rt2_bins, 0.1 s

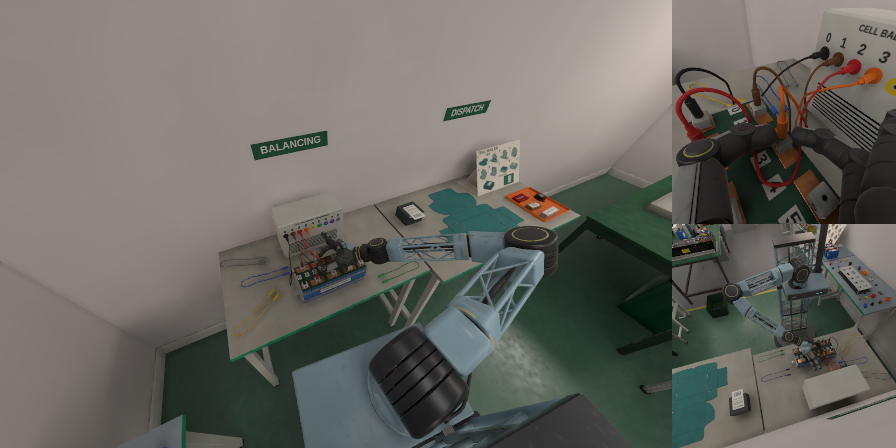R 613 53 134, 44 81 -39, 88 -48 0, 16, tips 0 -21 158, 30 123 159, 0 18 160, -30 122 159. Camera 17 176 954, 67 -23 -71, -33 -94 0

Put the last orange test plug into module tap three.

0 128 129 129 128 130 128 229 128 128 128 128 128 128 128 128 128 128 128 128
